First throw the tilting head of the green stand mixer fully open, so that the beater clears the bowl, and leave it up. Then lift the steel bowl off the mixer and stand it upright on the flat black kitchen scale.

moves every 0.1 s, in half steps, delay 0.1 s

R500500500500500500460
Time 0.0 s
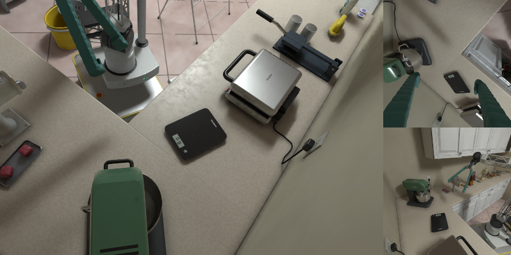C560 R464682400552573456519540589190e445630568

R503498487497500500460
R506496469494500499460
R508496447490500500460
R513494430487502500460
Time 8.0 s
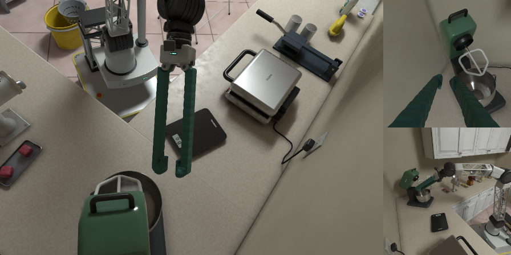C560 R514679308501557418409535522034e459635511

R493570472502482532500
R489566470502482532500
R484554474501484527500
R482542478502486524500
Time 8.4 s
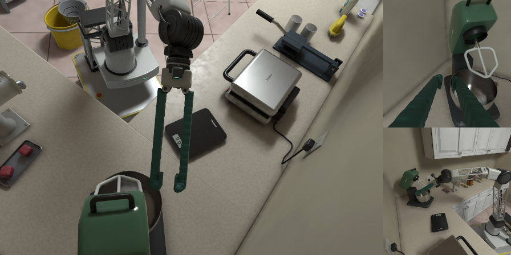C560 R512695301499557418401511509034e461637505

R486530483502490519500
R490524488500492513500
R493512495501496507500
hold
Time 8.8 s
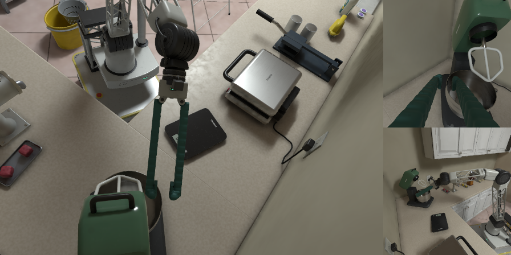C560 R510700298498557418400500503034e461638503

hold
R500498500
hold
hold
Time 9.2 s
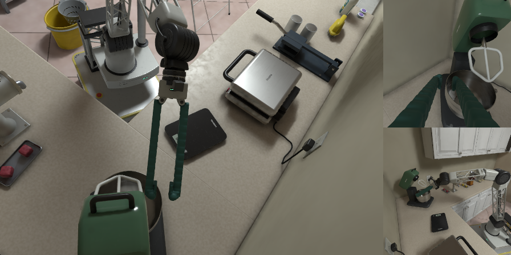C560 R510700298498558418400500503034e462638502

R499514493
R499530486
R500544477
R500546474
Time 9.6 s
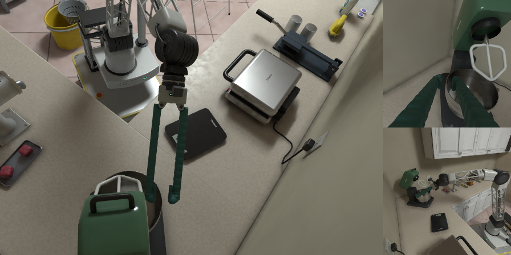C560 R510705296498558418400500503034e462639500

R500550474
R501544479500500500482
R501530486
R500520490
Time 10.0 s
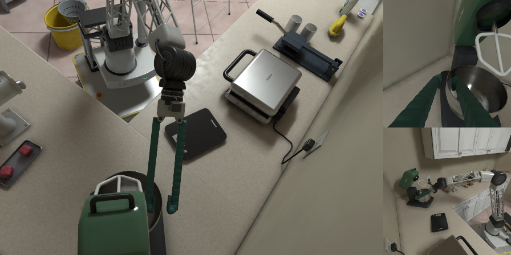C560 R510714291498558419400500503034e464640496

R501510494
hold
hold
R500500500500500500480
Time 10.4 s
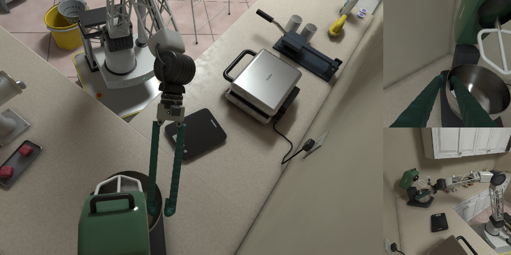C560 R510716290498558418400500503016e464641494

hold
hold
hold
hold
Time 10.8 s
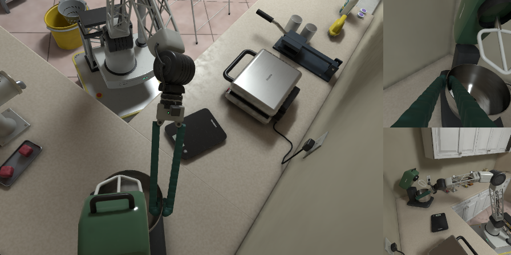C560 R510716290498558419400500503003e464641494

hold
hold
hold
R501494502498500501500
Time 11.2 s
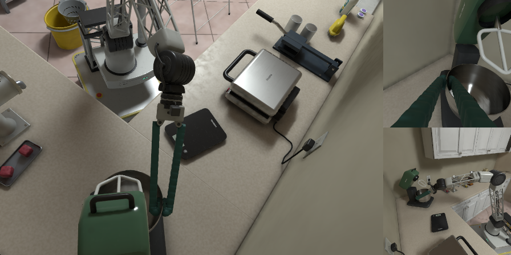C560 R510716290498558419400500503003e464641494

R500486503
R498472507
R497462515
R496460524
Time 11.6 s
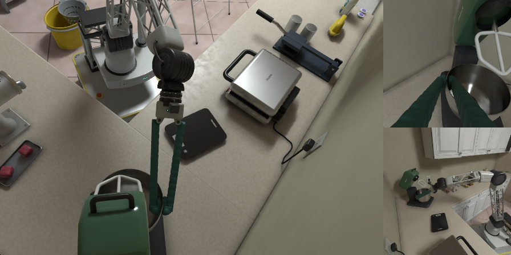C560 R510712292499558419400502503002e463640496

R496468527
R496482521499500506500
R499494511
hold
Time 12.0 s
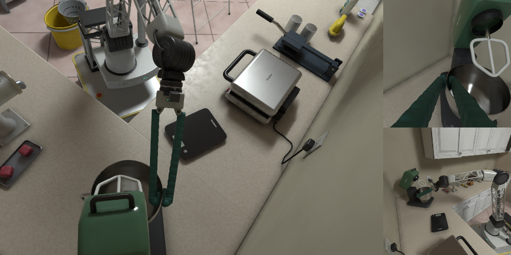C560 R509708295498557418400501503002e462638500

hold
hold
hold
R503496516499498506500
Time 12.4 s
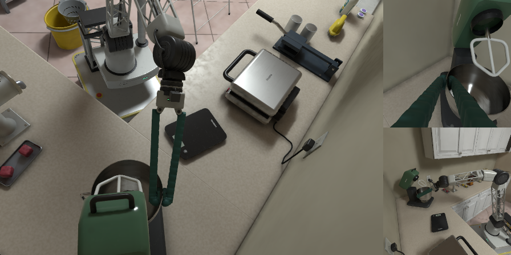C560 R509708296498558418400501503002e462638500

R507496531
R512494547501496504500
R519498555505494503500
R525496565504492505500
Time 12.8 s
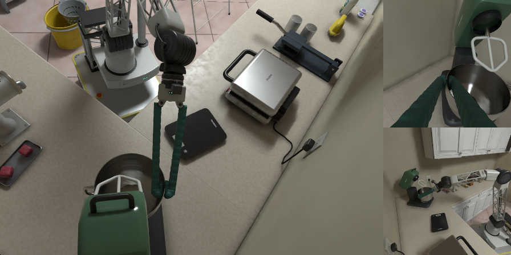C560 R511708303500557418400500501002e461637506

R531494576501492504500
R539496587503492503500
R544498593504492502500
R552498592504490505500
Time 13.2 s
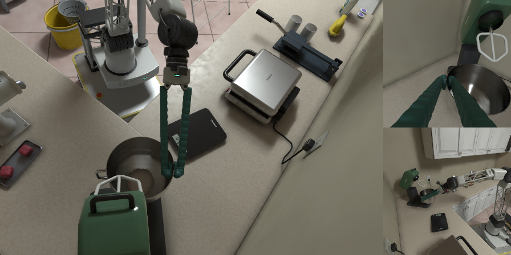C560 R520707322505557418400501495002e456633522

R554498592504488505500
R557498593503486503500
R559498591503486503500
R562500589504486502500
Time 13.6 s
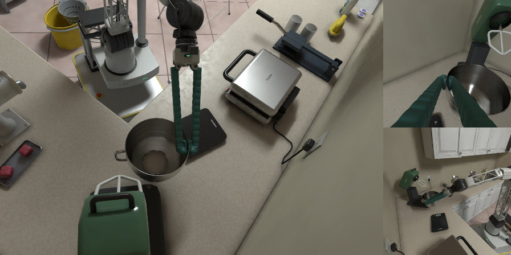C560 R530707339511557419401501487002e453631532

R565500586505484503500
R567500585503482503500
R568502587503482503500
R568504584503482503500
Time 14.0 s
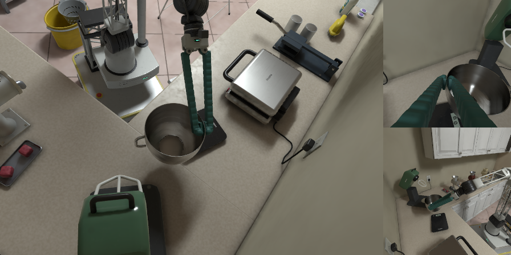C560 R544708358519558421403501477002e448630542

R570508583503482503500
R570510580503480503500
R565514576503480503500
R557516567503480503500
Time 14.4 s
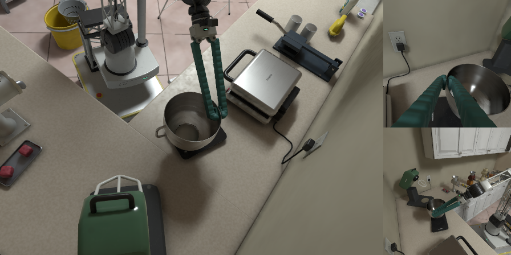C560 R560711377530559425407502464002e442629550

R551522556503482503500
R541526544503488503500
R529528533501492504500
R519526520
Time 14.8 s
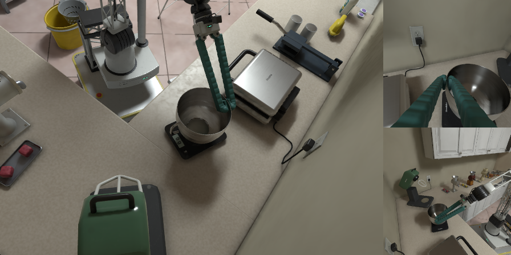C560 R569717387537559429410503456002e441629552

R509524511
R504518505
R501510502
R498504501
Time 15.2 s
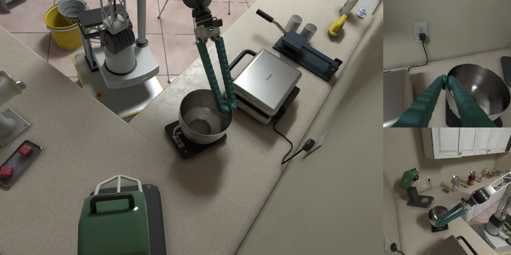C560 R570721388538560429411503455002e441629551

hold
hold
hold
R500502500500500497516
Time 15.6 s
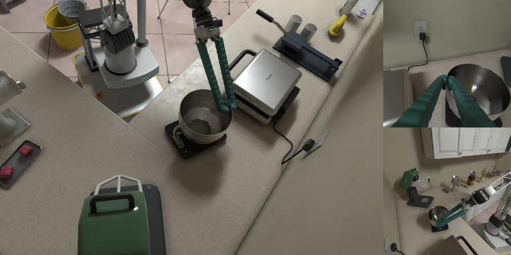C560 R570721389538559429411502455002e441629551

hold
hold
hold
hold
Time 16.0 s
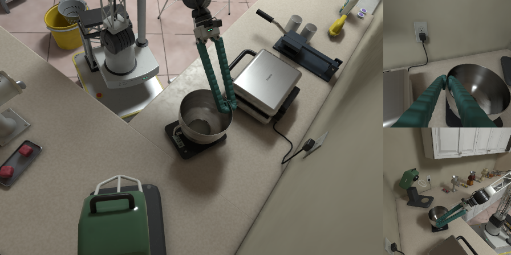C560 R570721389538559429411503455006e441629552

hold
hold
hold
R498492501500500500523
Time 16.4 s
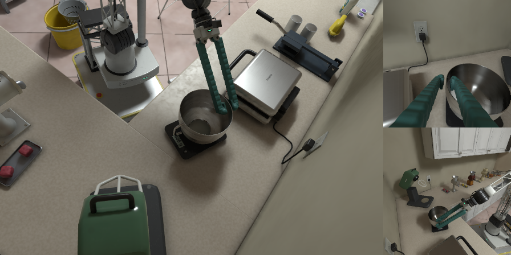C560 R570721389538559429411503455022e441629552

R495476507
R491458515
R489446522
R486436530
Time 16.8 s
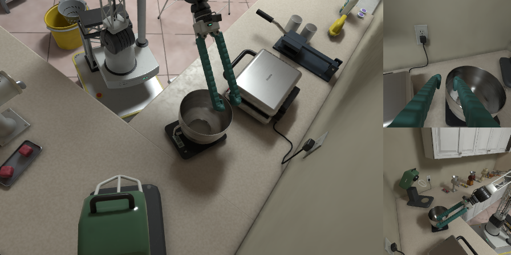C560 R569715391538559429411503455045e439629554

R479428540
R474424550
R473430553
R474438550
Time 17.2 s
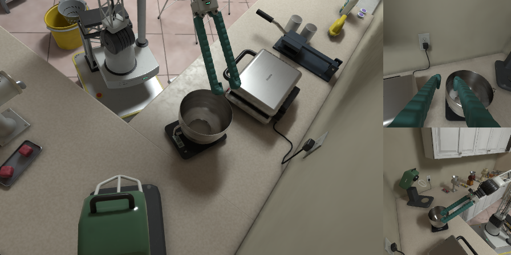C560 R564700400538559429411503455045e431630561

R475446546
R480458539
R484470531
R490482519
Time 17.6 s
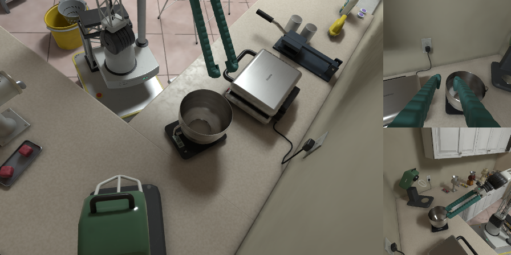C560 R559689410538559429411503455045e421631569

R496492508
hold
hold
hold
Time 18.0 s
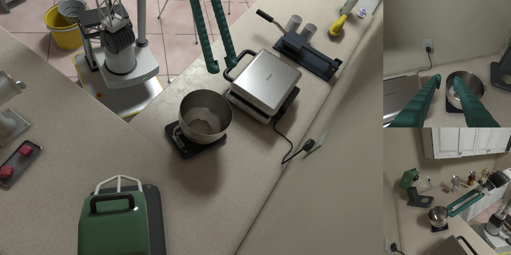C560 R558688411538559429411503455045e420631569

hold
hold
hold
hold
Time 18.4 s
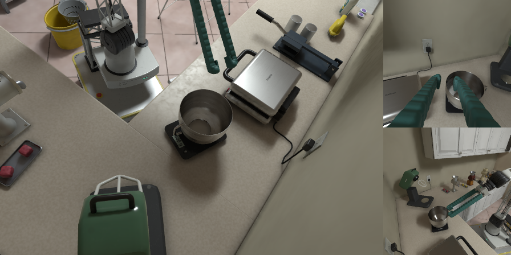C560 R558688411538559429411503455045e420631569

hold
hold
hold
hold
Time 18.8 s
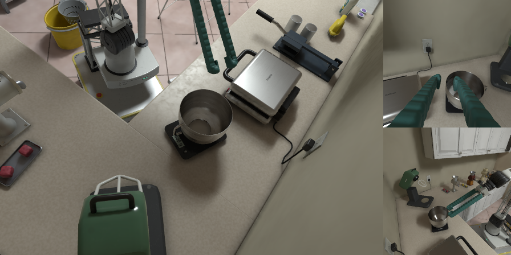C560 R558688411538559429411503455045e420631569

hold
hold
hold
hold
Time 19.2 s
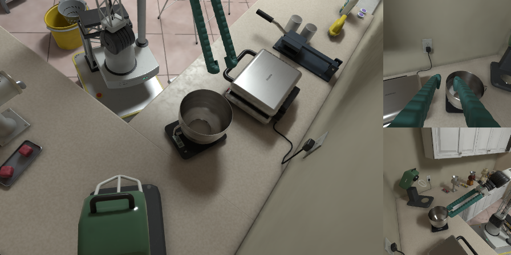C560 R558688411538559429411503455045e420631569

done
